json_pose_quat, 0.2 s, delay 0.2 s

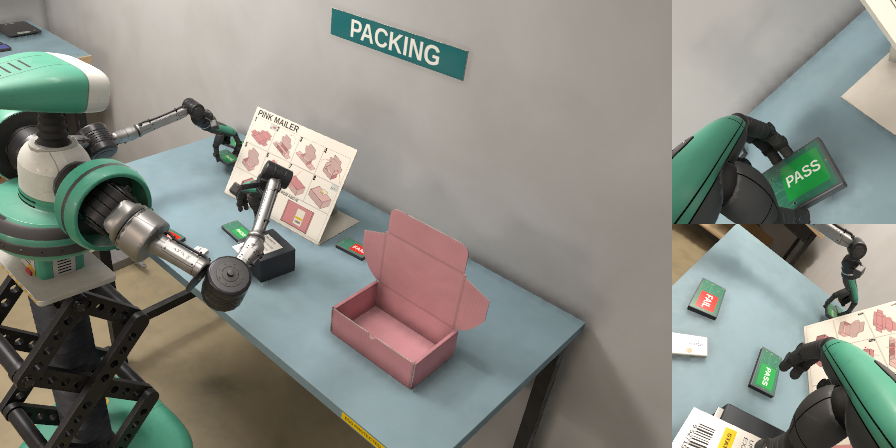R 444 -193 990, 4 9 -99, 23 97 10, 75, tips 15 2 125, 23 93 126, 6 92 125, -10 40 66, -21 39 59. L 721 264 907, 3 -1 -100, -99 13 -3, 51, tips 15 -10 124, 24 -75 125, 7 -75 125, -10 -40 60, -21 -39 54. Base. Camera -485 -1328 1911, 63 56 -54, 69 -72 6
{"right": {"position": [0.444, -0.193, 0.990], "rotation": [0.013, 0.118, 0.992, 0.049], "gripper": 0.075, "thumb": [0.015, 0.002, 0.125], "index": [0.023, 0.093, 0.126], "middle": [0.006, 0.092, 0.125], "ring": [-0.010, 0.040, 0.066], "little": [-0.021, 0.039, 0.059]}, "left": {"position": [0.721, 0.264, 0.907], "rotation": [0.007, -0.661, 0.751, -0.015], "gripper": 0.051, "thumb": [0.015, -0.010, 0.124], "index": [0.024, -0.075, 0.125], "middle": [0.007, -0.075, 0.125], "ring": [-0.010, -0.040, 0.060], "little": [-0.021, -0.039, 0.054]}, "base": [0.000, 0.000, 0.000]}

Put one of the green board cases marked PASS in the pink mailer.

{"right": {"position": [0.448, -0.169, 0.983], "rotation": [0.036, 0.269, 0.960, 0.065], "gripper": 0.076, "thumb": [0.015, 0.001, 0.125], "index": [0.023, 0.092, 0.126], "middle": [0.006, 0.092, 0.126], "little": [-0.021, 0.039, 0.060]}, "left": {"position": [0.720, 0.264, 0.966], "gripper": 0.036, "thumb": [0.016, -0.032, 0.122], "index": [0.023, -0.064, 0.123], "middle": [0.006, -0.065, 0.122], "ring": [-0.010, -0.041, 0.058], "little": [-0.021, -0.040, 0.053]}}
